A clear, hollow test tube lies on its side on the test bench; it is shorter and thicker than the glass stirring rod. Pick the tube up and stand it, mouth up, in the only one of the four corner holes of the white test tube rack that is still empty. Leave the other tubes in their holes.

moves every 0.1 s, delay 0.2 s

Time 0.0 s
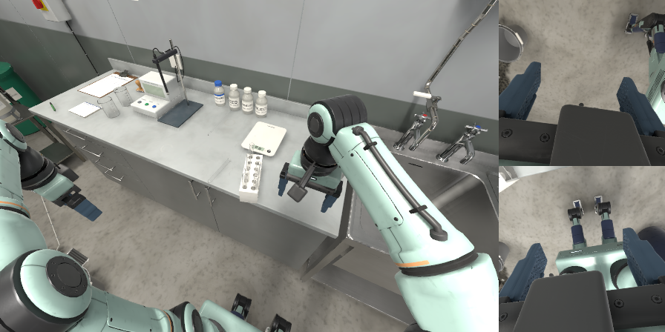C550 R535601305500600500591500458094e556566237 L394611304500600500591500458094e444560248

hold
R501500499 L504502503
R502500498 L509505509500500500497
R505500497 L519510518
R508500495 L528514526500500500494
R511500493 L537519534
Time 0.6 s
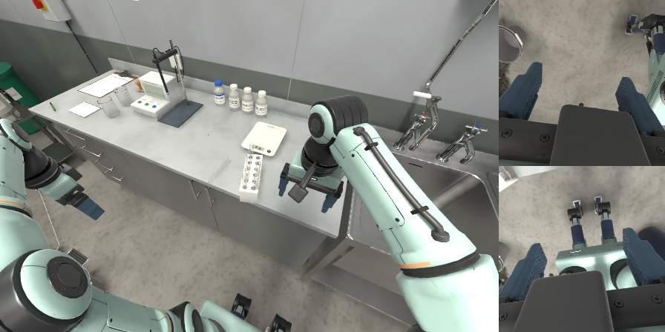C550 R535601305500600500591500458094e556566237 L396613306500600500591500458091e444560249

R514500491 L543522539500500500492
R516500489 L547524543
R518500488 L548525545500500500490
R520500487 L548525545
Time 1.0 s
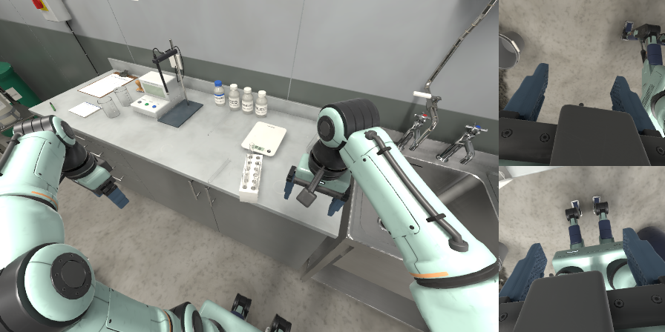C550 R539601302500600500591500458094e558565234 L407618316500600500591500458077e444560250

R521500487 L549526545500501500491
R521500486 L549525545499503500500
R520500486 L549525546499504500492
R519500487 L548525546499504500500
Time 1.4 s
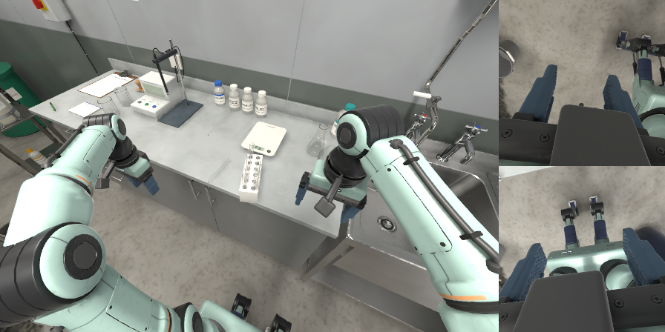C550 R545601298500600500591500458094e561564229 L423627331499600499591500458058e442562258

R518500488 L548525545499504501495
R517500489 L548525545499505501500
R515500491 L549526545499505501500
R511500493 L548526546499505501500
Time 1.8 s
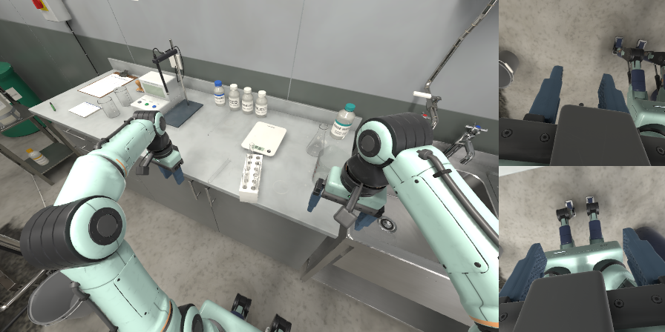C550 R551601294500600500591500458094e564564224 L438635346499600497589500454045e441567272

R508500495 L548526546499504501500
R505500497 L546525544499503500500
R503500498 L544524541
L539522536500501500500
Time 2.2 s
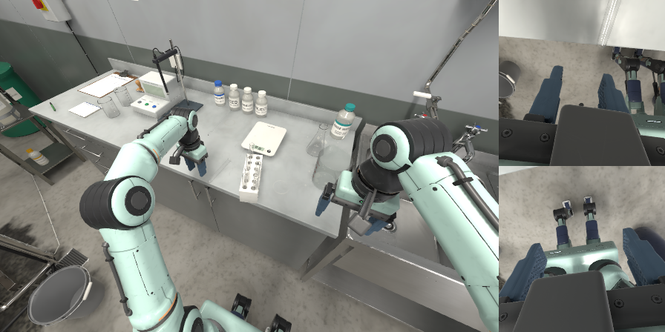C550 R555601292500600500591500458094e566563220 L456644363497600496586500449045e445579292

L533520531
L525516524
L519512518
L512508511
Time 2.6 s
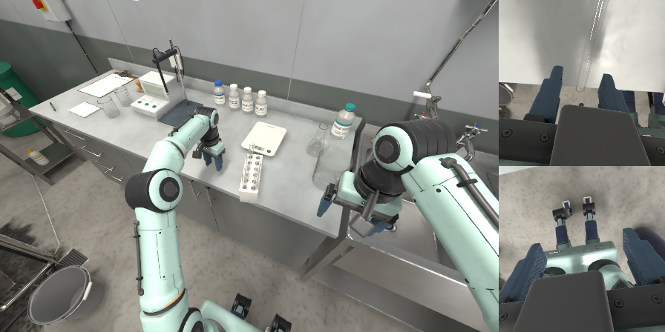C550 R555601291500600500591500458094e566563220 L467651374497600495585500448045e452589304

hold
hold
hold
L501501502
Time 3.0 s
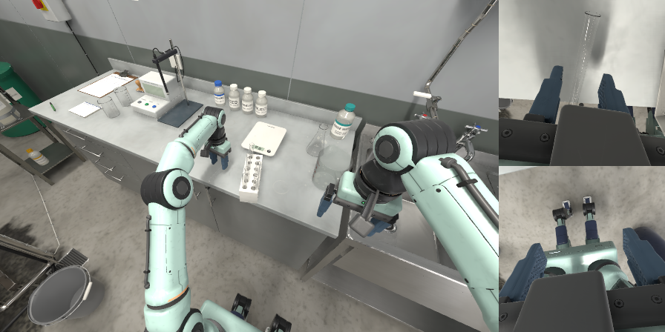C550 R555601291500600500591500458094e566563220 L470653377497600495585500448045e454593307

L504503507
L507506513
L509510516
L509513516
L507515512
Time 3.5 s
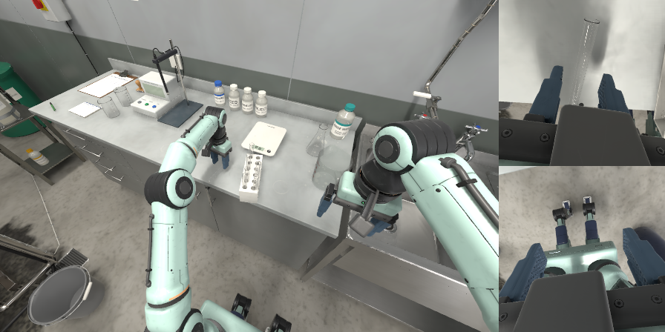C550 R555601291500600500591500458094e566563220 L472654380497600496585500448045e457597310

L505516508
L503515505
L501512503
L500508501
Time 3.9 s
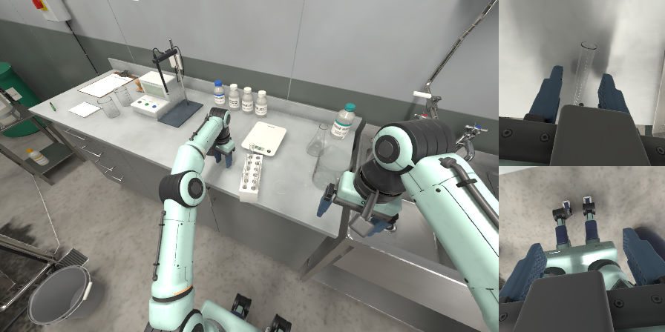C550 R555601291500600500591500458094e566563220 L474658383497600495585500448045e460602313

hold
hold
L500500500500500500485
hold
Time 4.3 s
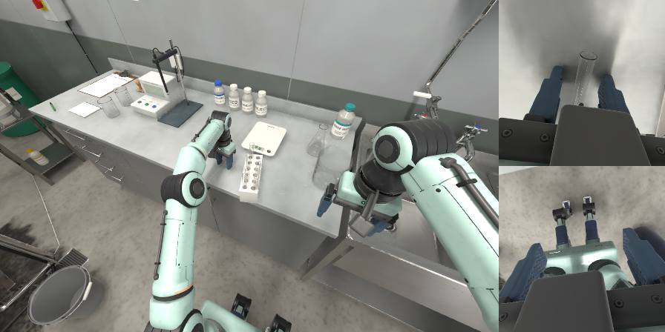C550 R555601291500600500591500458094e566563220 L474662384497600495585500448045e460603313

hold
hold
L500500500500500500481
hold
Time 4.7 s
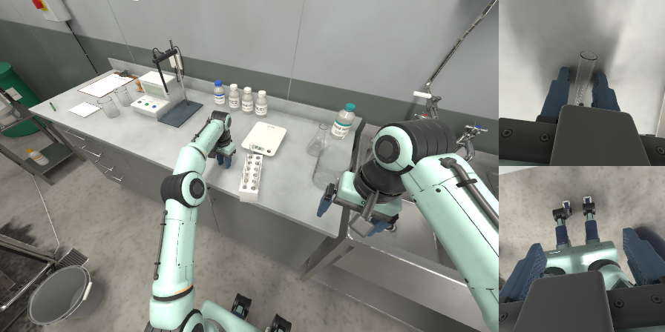C550 R555601291500600500591500458094e566563220 L474662384497600495585500448030e460603313

hold
hold
L500492499500500500495
L500482496501499500500
L500470491506496501500
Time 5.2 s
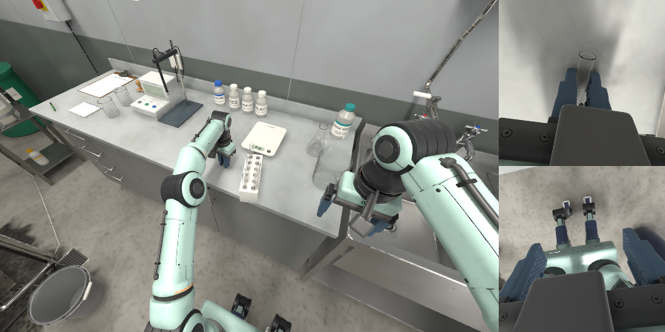C550 R555601291500600500591500458094e566563220 L474661384497600495585500448015e460603313

L499464485512492502500
L502455480519488503500
L506447476525484503500
L511440476528482503500
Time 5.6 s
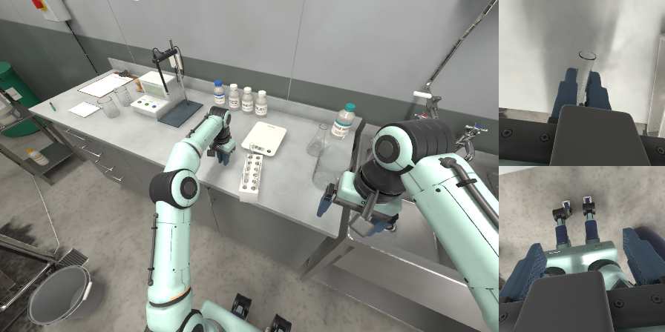C550 R555601291500600500591500458094e566563220 L474652381496600503588505453015e458595308

L516436478528482503500
L520435482527482504500
L523433487526482504500
L526433491527482504500
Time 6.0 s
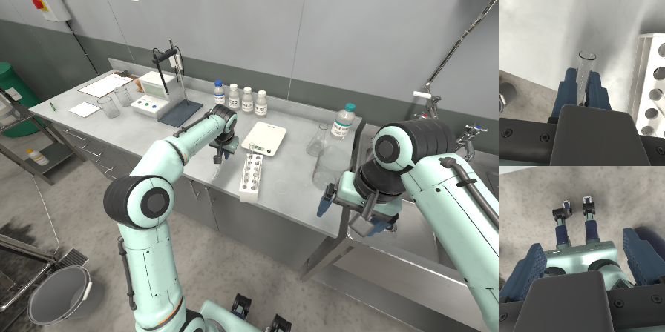C550 R555601291500600500591500458094e566563220 L479630373487593535595522478015e453572286

L529432495527482504500
L532433499528482504500
L536434503529481504500e525503507
L538440507531480504500e536508515
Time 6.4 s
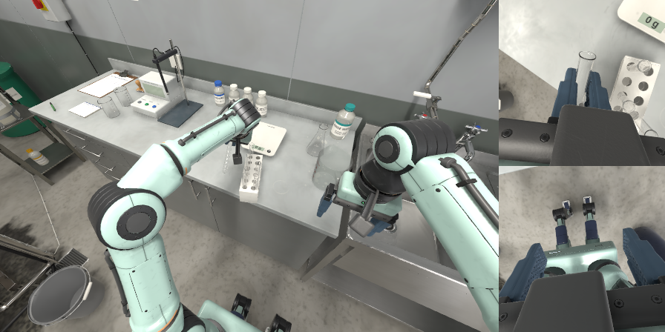C550 R555601291500600500591500458094e566563220 L486611371475580555596529502015e454568280

L541446510532480504500
L542459514532479505500
L542473517533479505500
L539495519533479505500
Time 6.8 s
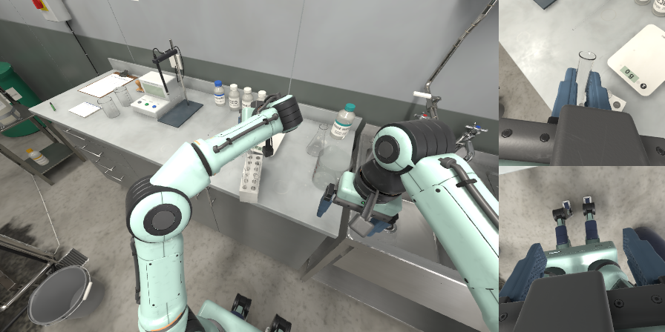C550 R555601291500600500591500458094e566563220 L499591373458556571591527532015e465570283

L534517520533479505500
L524536517530481505500
L513548512525484504500
L503549506519488503500
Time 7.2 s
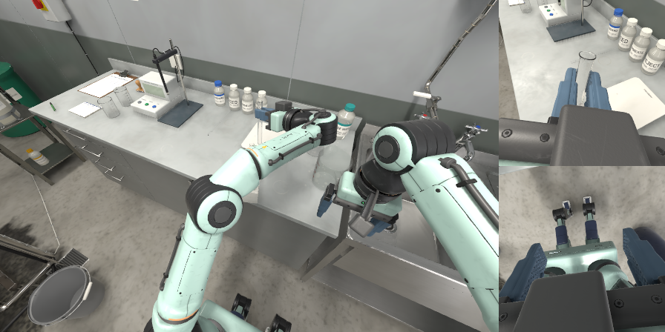C550 R555601291500600500591500458094e566563220 L511590379438527573578515561015e485579290

L495545501514492502500
L491536498509494502500
L491526497506496501500
L493516497
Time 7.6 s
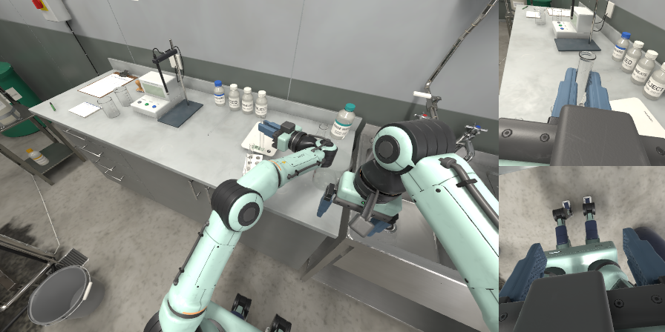C550 R555601291500600500591500458094e566563220 L512606381427508568568502573015e496591296

hold
hold
L499501500
hold
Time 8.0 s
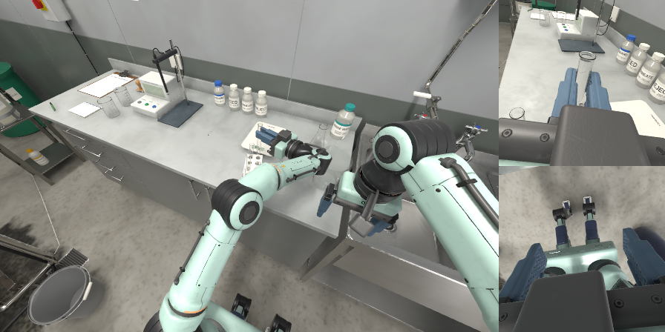C550 R555601291500600500591500458094e566563220 L510610380425505566567500575015e495591297

hold
L500504500
L499508499501500500500
L499512499
L499513499
L500513500
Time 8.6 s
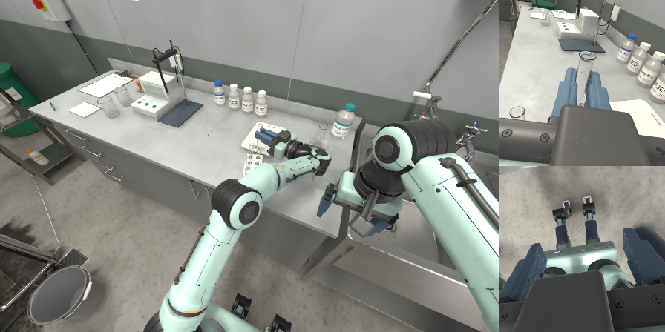C550 R555601291500600500591500458094e566563220 L510612380425505566567500575015e495592297

L500514500
L500514500
L500515500
L500518500
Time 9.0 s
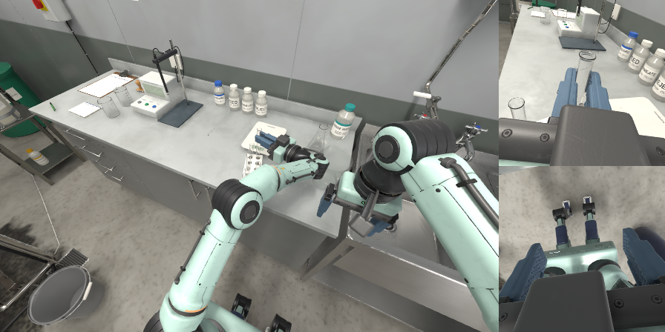C550 R555601291500600500591500458094e566563220 L510616380425505566566499575015e496593298

L500521500e501510507
L500524500
L500526500
L500525500
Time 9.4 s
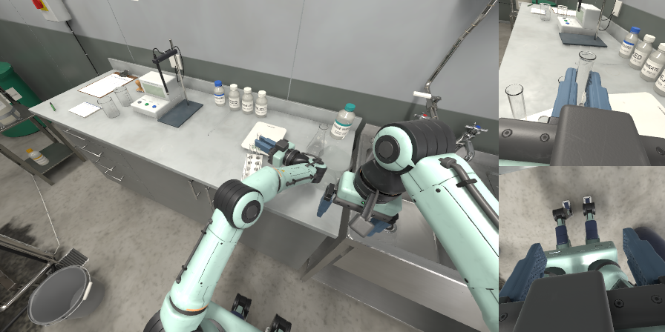C550 R555601291500600500591500458094e566563220 L510622380425505566567499575015e496596300

L501522500
L500518500
L500515500
hold
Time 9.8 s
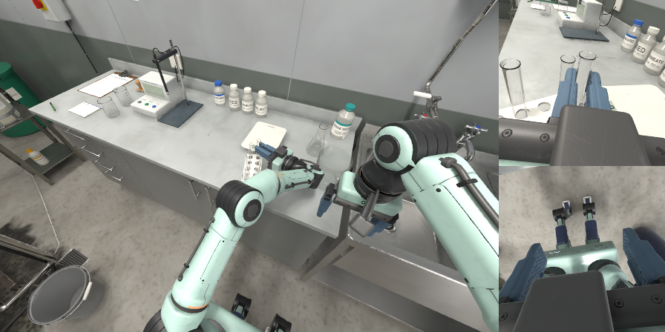C550 R555601291500600500591500458094e566563220 L510629380425505566567499575015e497598301

L500505500
hold
hold
L500502501499500500521
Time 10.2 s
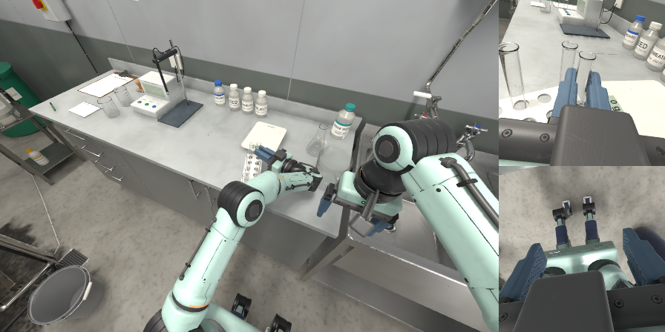C550 R555601291500600500591500458094e566563220 L510633380425505566566499575015e497600302

hold
hold
hold
L502496497
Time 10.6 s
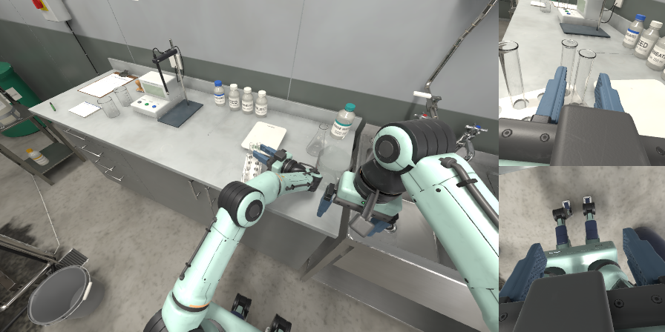C550 R555601291500600500591500458094e566563220 L510633380425505566566500575036e498600302

L507489493
L512478486500500500510
L517467479e511481480
L520458474500500500540e514475472
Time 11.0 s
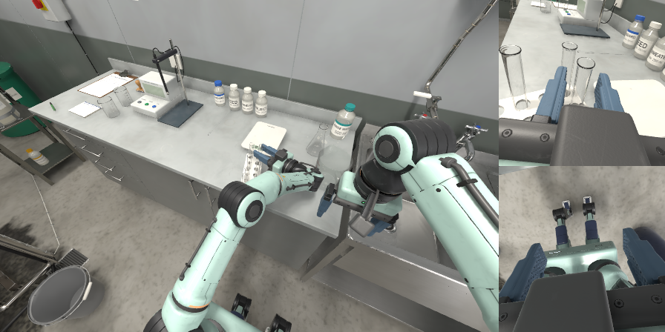C550 R555601291500600500591500458094e566563220 L511631379425505566566500575046e498599301

L520453471501500500540e515473468
L517460475500500500514e509480476
L510474484e502489489
Le497498500
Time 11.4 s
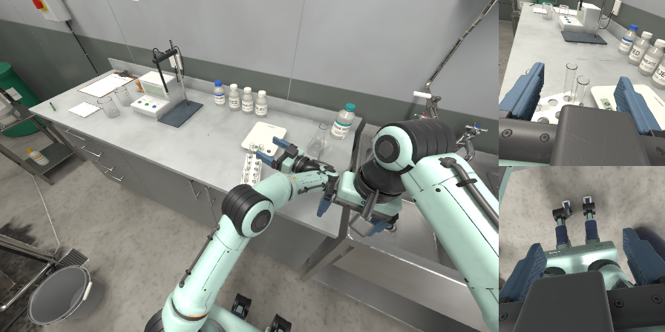C550 R555601291500600500591500458094e566563220 L517618371426505567567500575090e501592294

L501494497500499500504
L503489494
L507480488
L509477486
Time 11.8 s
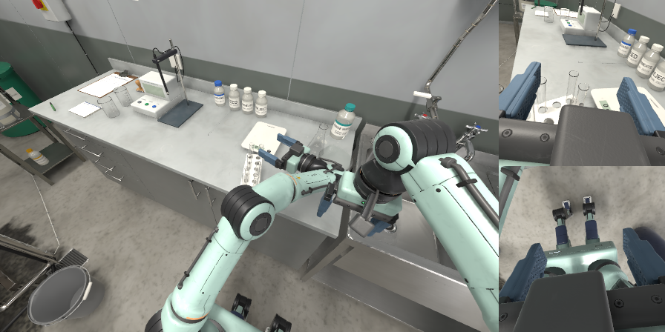C550 R555601291500600500591500458094e566563220 L519613367425505566566500575094e501590291

L507480488
L504487492
hold
hold
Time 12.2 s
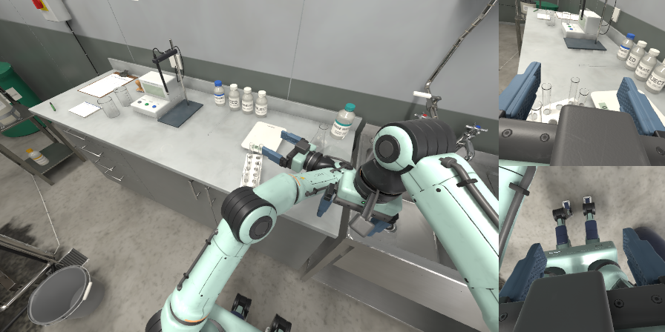C550 R555601291500600500591500458094e566563220 L521606364425505566566500575094e502588289

hold
hold
hold
hold
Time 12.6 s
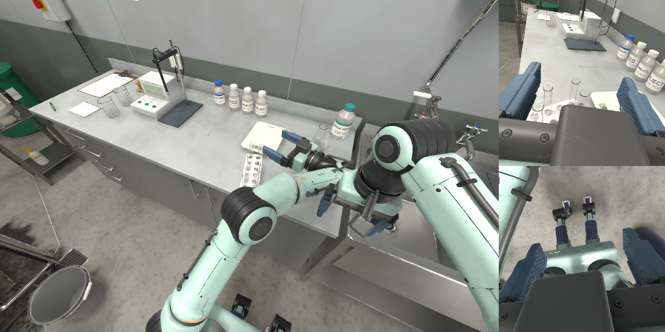C550 R555601291500600500591500458094e566563220 L522605363425505566566500575094e502587288

hold
hold
hold
hold
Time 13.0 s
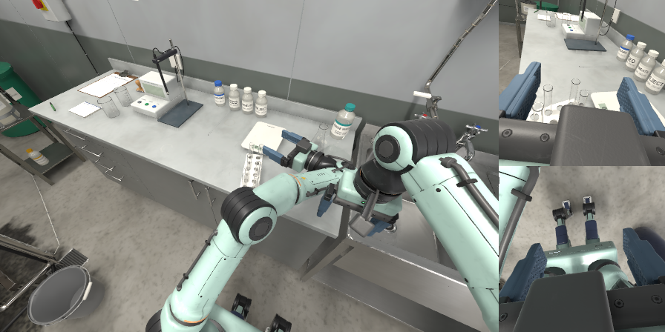C550 R555601291500600500591500458094e566563220 L522605363425505566566500575094e502587288

hold
hold
hold
hold
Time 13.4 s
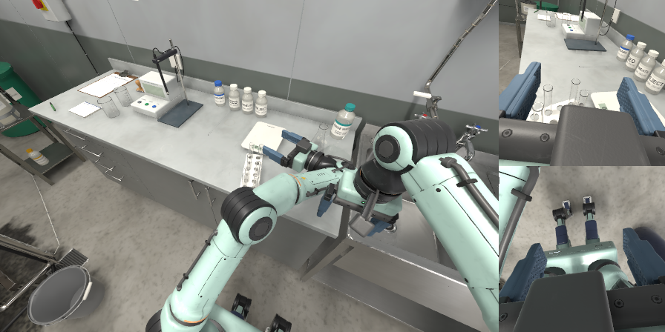C550 R555601291500600500591500458094e566563220 L522605363425505566566500575094e502587288

done
